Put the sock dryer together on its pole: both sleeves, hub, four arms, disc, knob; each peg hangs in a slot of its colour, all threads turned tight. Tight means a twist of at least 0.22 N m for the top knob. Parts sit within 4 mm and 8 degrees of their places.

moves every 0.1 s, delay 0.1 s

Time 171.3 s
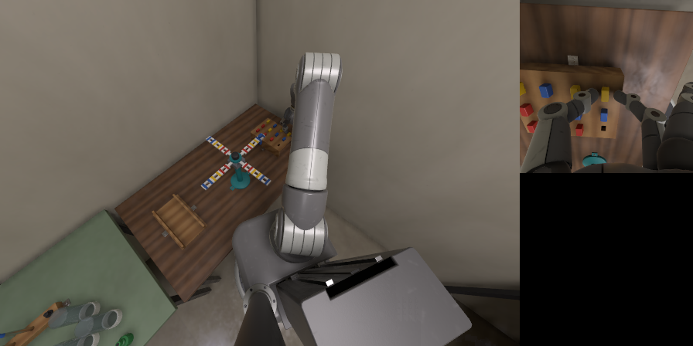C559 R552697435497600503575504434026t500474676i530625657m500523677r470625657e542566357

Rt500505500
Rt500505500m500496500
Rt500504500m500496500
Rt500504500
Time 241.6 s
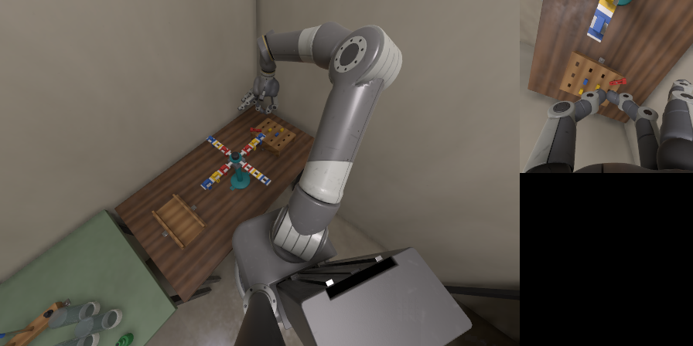C559 R511645425494600503403494525000t500489675i530618663m500509676r470620661e557548339

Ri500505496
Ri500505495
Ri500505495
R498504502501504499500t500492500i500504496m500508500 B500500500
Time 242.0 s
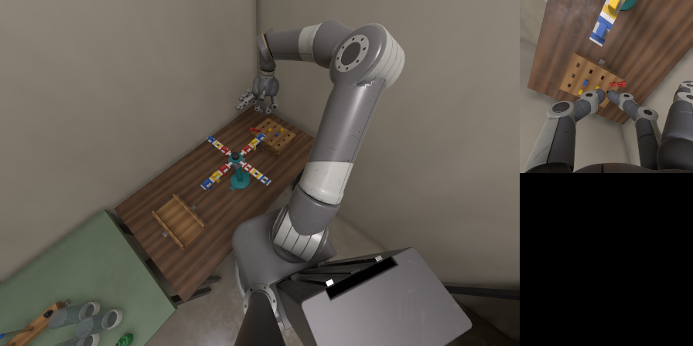C559 R511646424494600502403494525003t500486675i530620661m500512678r470624657e557548338

R493514508504511498500t500484500i500503497m500516500
R488522512506519497500t500482500i500503497m500518500
R484527515507526496500m500514500
R483529516509530494500i500503497
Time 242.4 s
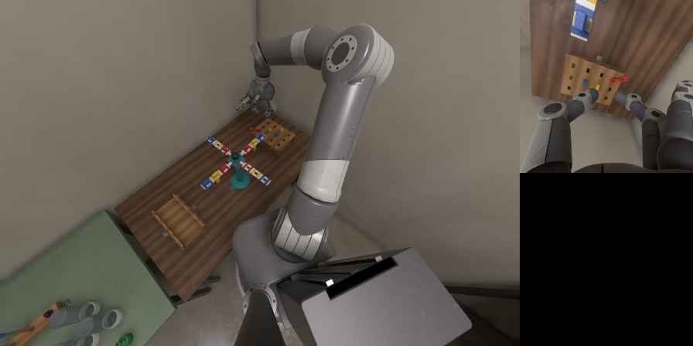C559 R507654429500600509413496550035t500470676i530619662m500529678r470625657e551549342

R483529516509532492500i500503497
R483528516508533491500i500503497e459516521
R483529517507534490500i500503497e455525525
R483530518505534489500e451534527
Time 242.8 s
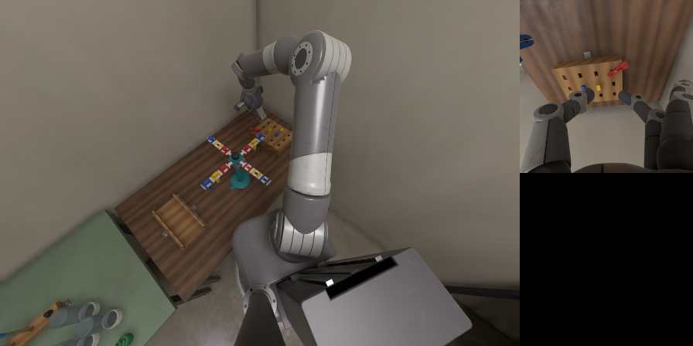C559 R500667437520597515448498586041t500467676i530616664m500532678r470625657e533556351

R483529517504532489500i500505496
R485529516503530489500
R488527513502526490500
R490525511500521492500i500505496
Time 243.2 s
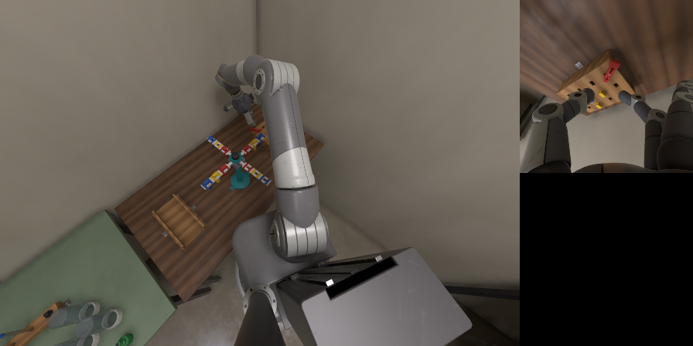C559 R495680443540592503492500600042t500467676i530620661m500532678r470625657e513577362

R492523509500518493500i500504496
R494522506500514494500
R496520504500510496500i500504496
R499513502500505498500i500503497
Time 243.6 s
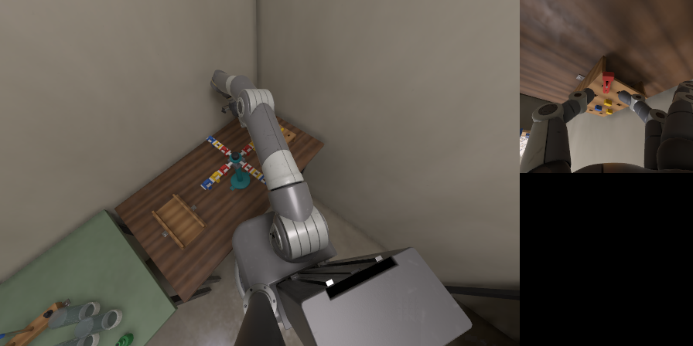C559 R492689446547588493515500599042t500467676i530621661m500532678r470625657e502598366

hold
hold
Ri500503497
hold
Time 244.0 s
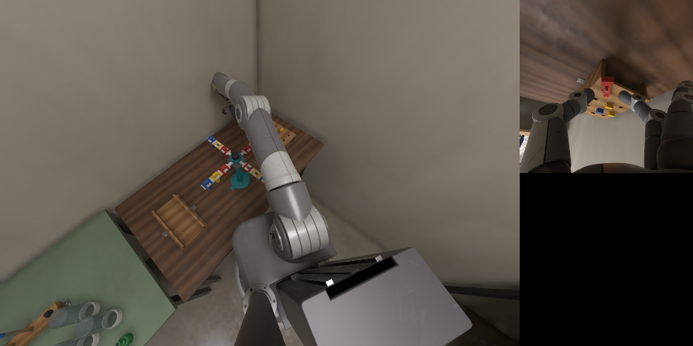C559 R492690446547588492516500599042t500467676i530620661m500532678r470625657e501600367

R500503501i500503497
R500507501i500503497
R500511501500500499500i500503497
R501512501i500507494
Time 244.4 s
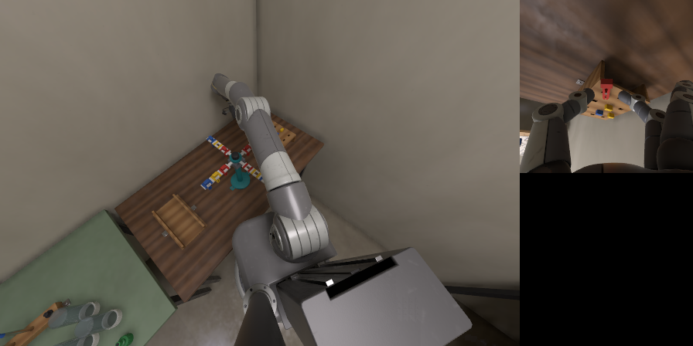C559 R492693446548588492516500599042t500467676i530618663m500532678r470625657e500603367

R500511500
R500509500i500507494
R500507500
R500505500
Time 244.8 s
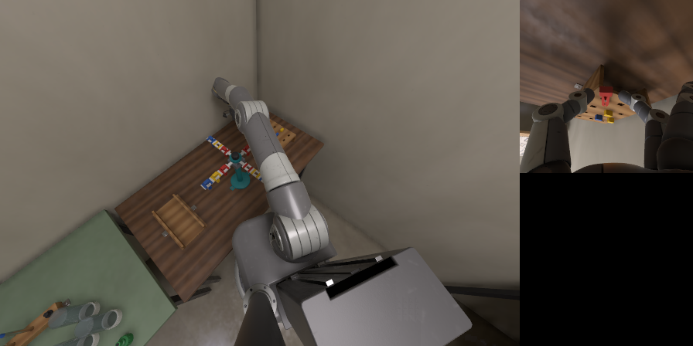C559 R492697446548587492516500599042t500467676i530624657m500532678r470625657e500606367

R500502500
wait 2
Rt500506500m500494500
Rt500511500m500488500
Rt500511500
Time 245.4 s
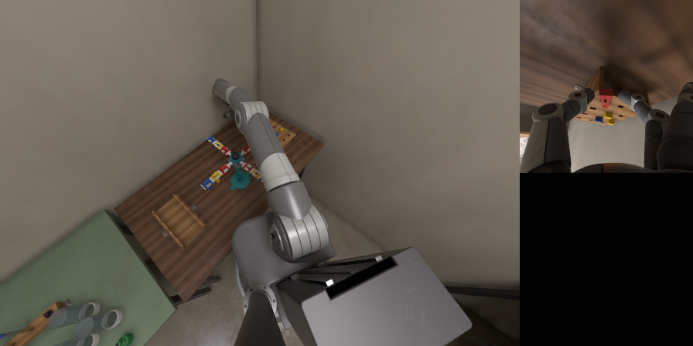C559 R492698446548587492516500599037t500469676i530625657m500529678r470625657e500606367

hold
Rt500503499i500499501m500495498r500498502
Rt500506498i500496503m500489496r500495504
Rt500510496i500492507m500483493r500493506
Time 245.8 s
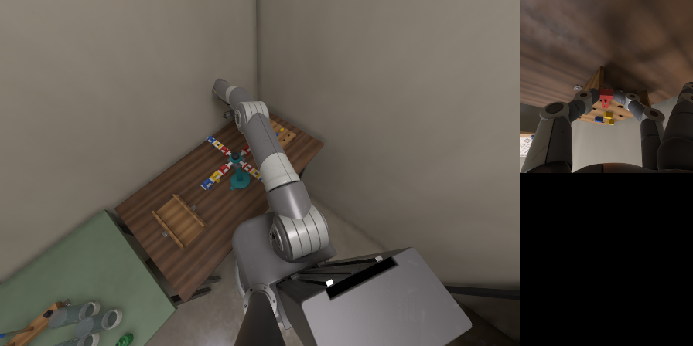C559 R492698446548587492516500599021t500477676i530624657m500521678r470624657e500606367

Ri500492507m500484494r500492506
R500499500t500511496i500492506r500492506
R500496500i500492506r500492506
R500493500t500510497i500492506r500492505
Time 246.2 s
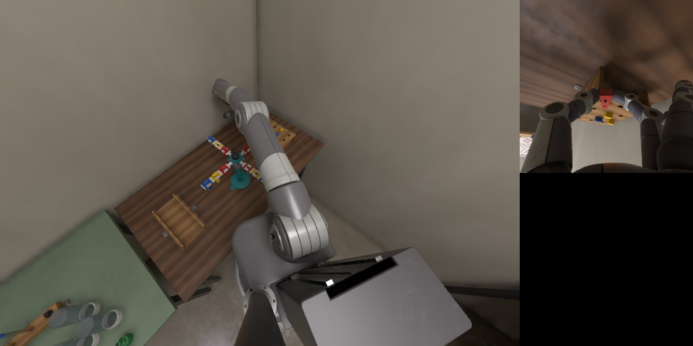C559 R492697446548587492516500599018t500477675i530614666m500519677r470615664e500606367

R500492500i500492505r500492505
R500492500i500494504r500492505
R500491500i500498501r500492505
R500492500i500496502r500492504
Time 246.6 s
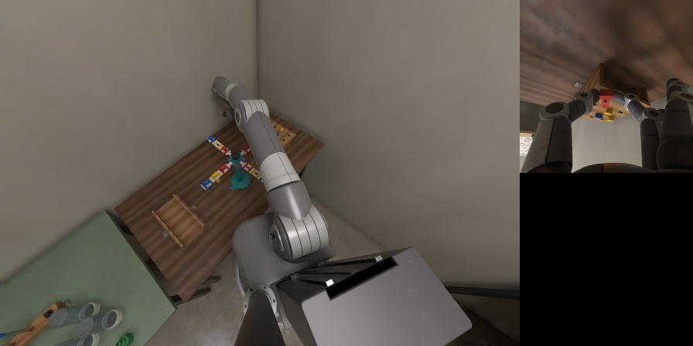C559 R492694446548587492516500599018t500478675i530606671m500519677r470606670e500603367

Ri500497502r500492504
R500499500i500496502r500493504
Ri500497502
Ri500498501
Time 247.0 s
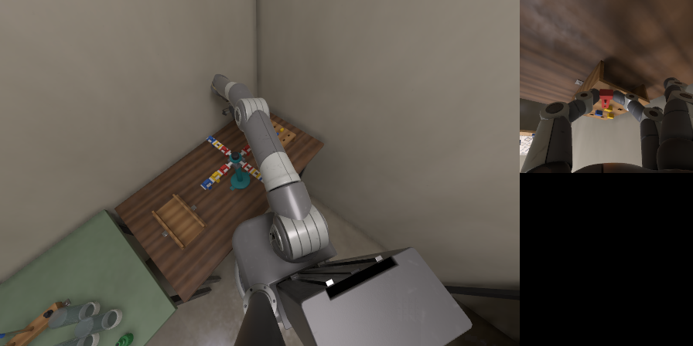C559 R492692446548587492516500599018t500478675i530603673m500519677r470597675e500603367

R503496499501501502500
R508487498502502507500
R517480497502504512500e540456500
R526480495503506517500e553449497
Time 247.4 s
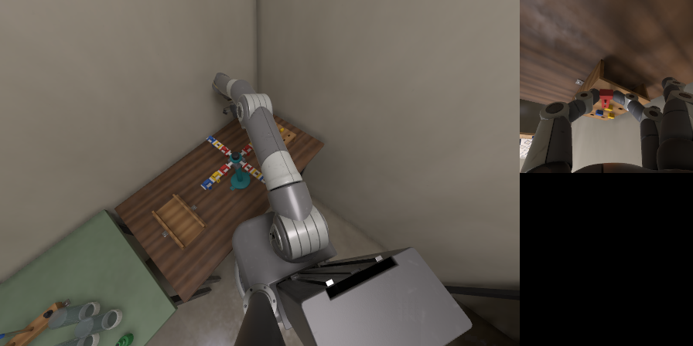C559 R495689446542591493518499598018t500478675i530601674m500519677r470595676e509591367

R531484494505507520500i500499500e556446490
R534485493506509522500e555448483
R538486491507510526500e556450477
R541488491509510528500i500497501e557455472
